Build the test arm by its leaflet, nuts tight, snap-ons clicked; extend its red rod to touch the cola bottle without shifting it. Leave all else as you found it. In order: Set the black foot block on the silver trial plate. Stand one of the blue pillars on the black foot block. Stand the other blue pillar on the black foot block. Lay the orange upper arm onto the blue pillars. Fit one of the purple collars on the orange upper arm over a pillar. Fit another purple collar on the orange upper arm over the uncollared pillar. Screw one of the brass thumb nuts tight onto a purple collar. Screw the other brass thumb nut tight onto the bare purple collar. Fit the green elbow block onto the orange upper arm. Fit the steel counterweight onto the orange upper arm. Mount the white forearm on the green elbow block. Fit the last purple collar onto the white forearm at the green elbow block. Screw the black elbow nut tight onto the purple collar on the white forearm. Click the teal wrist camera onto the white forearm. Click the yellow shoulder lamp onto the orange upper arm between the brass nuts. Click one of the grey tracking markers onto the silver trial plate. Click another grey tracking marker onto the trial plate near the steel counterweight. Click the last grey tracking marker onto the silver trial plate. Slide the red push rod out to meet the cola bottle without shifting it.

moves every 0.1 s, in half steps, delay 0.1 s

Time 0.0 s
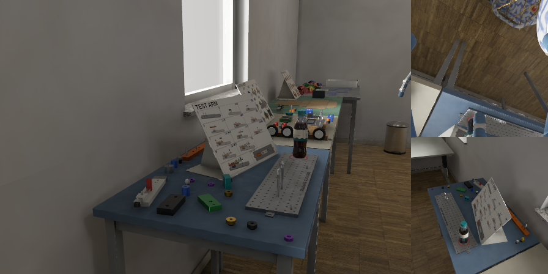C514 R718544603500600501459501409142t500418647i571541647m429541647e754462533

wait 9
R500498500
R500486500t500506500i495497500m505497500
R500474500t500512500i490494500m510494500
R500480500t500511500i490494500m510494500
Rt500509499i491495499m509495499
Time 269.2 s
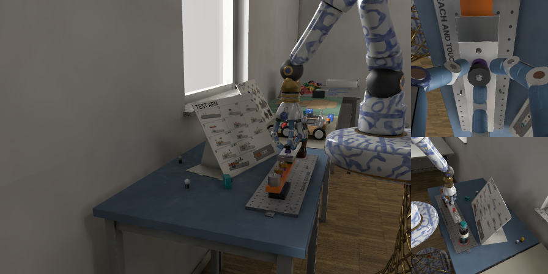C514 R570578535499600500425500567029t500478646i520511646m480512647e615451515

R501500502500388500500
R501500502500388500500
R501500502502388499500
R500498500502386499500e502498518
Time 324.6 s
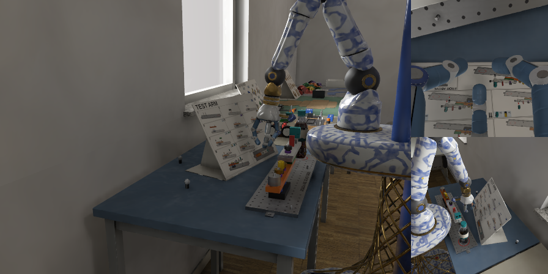C514 R553584564486599500411488457032t500476646i521512646m480512646e597450551

B500534500
B500538499
B499538499
B499534500
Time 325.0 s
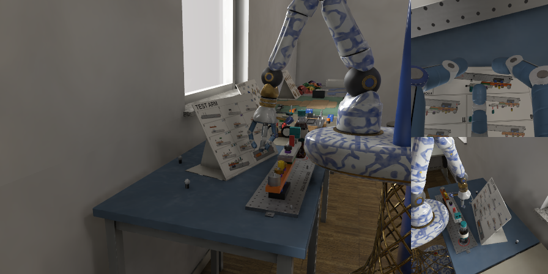C514 R548584552486599500411488457032t500476646i521512646m480512646e593450541

B500526500
B500516500
hold
hold
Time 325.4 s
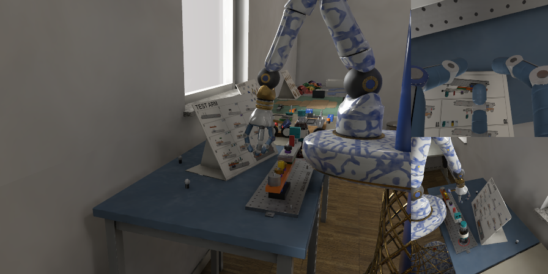C514 R544584541487599501410488457032t500476646i521512646m480512646e589450530

hold
hold
hold
hold
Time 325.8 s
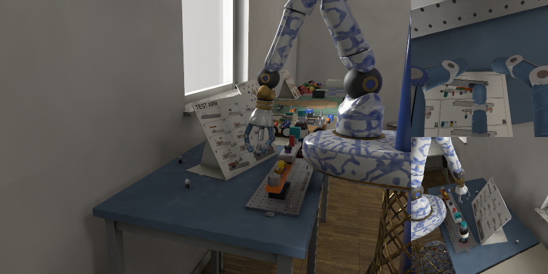C514 R544584541486599500410488457032t500476646i521512646m480512646e589450530

R504486530501502502500
R508472563499506503500
R515460588497508505500
R516452602500510506500
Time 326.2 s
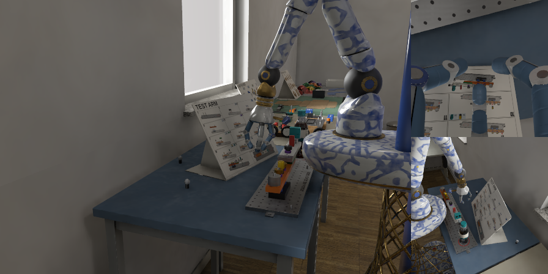C514 R545581548485599501410487459032t500476646i522512646m480512646e592449533

R516450609499510504500
R516450611499510504500
R515450613500510506500
R517450613498512507500
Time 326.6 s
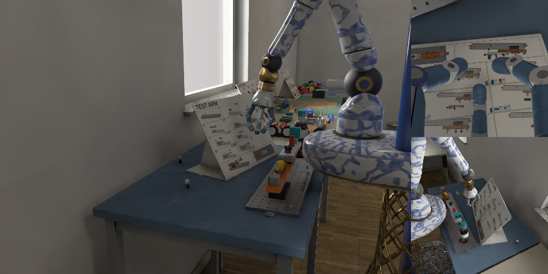C514 R549568574480598501408482467032t500476646i521512646m480512646e603446541

R517450613497512505500
R516450611499510504500
R516450611499510504500
R516450611500510506500
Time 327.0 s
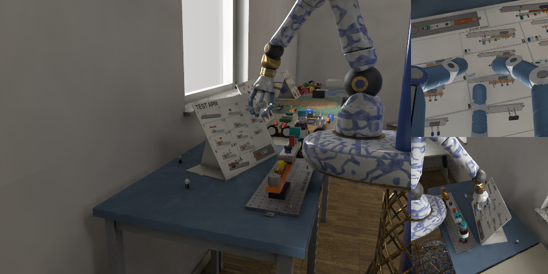C514 R552558596477597501406478474032t500476646i521512646m480512646e605446546

R515450613498510507500e483514537
R515450613498510507500
R514452611498510507500
R516454611498512507500
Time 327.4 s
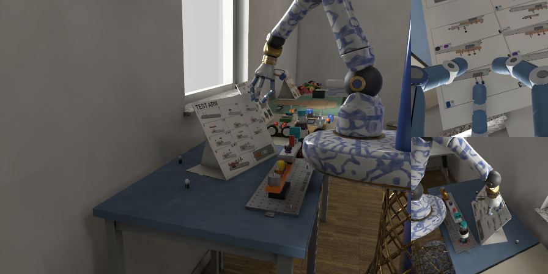C514 R556547621472596501406473481032t500476646i521512646m480512646e602449555

R512468616498512507500
R506488618498512507500
R498522613498512507500
R488554601499512509500
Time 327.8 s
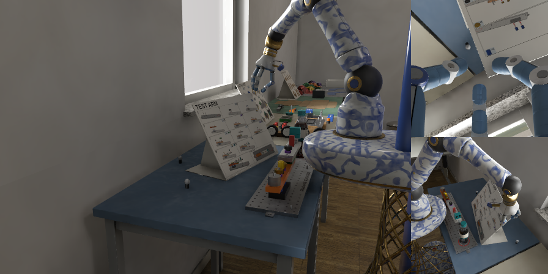C514 R559540650468595501406468491032t500476646i521512646m480512646e597462575

R479582583499512509500
R476602565498512507500
R468612549498510507500
R460614532500508506500
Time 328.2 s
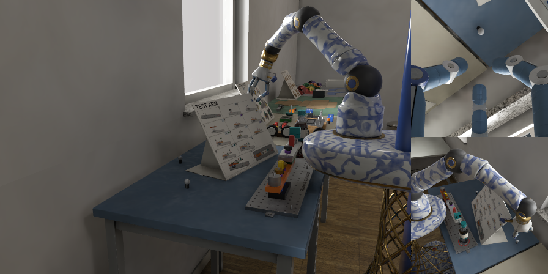C514 R555556665464593501407464499032t500476646i521512646m480512646e594475589

R453614512502506506500e471564527
R449610494501504504500
R454594482
R461574479
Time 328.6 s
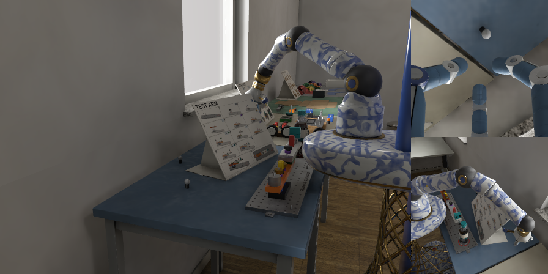C514 R546580669460592501408460503032t500476646i521512646m479512646e589491596

R470552481
R480536486
R489518493
hold
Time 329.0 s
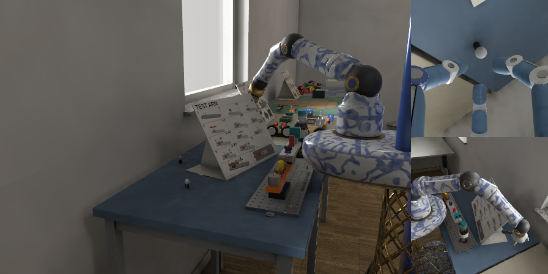C514 R539593666460592501408460503032t500476646i521512646m480512646e585497597

hold
hold
R491520499
R482540498
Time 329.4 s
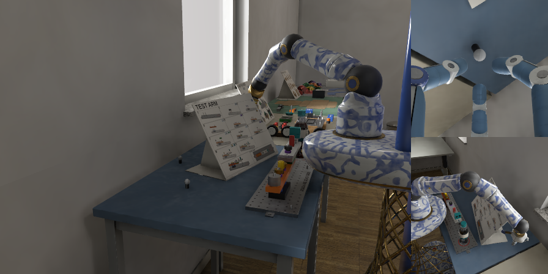C514 R538595666460592502408460503032t500476646i521512646m479512646e585498597

R482544498
R485536499
R489524499
R493518498
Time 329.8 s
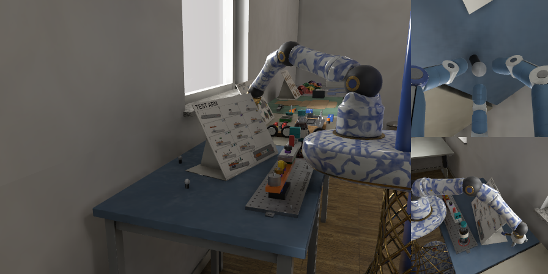C514 R535602665460592501408460504032t500476646i521512646m479512646e583503598

R496508499
hold
R500500500
hold
Rt500502500i499499500m502499500
Rt500504500i497498500m504498500
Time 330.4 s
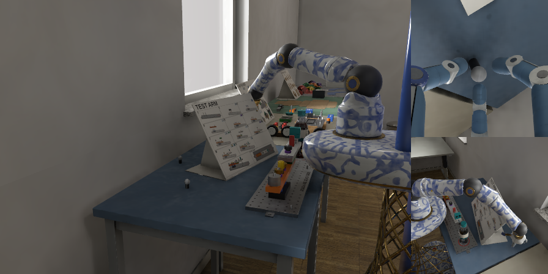C514 R534604665460592502408460504032t500476646i521512646m480512646e583505598

Rt500504500
Rt500504500i497498500m504498500
Rt500504500i497498500m504498500
Rt500504500i497498500m504498500
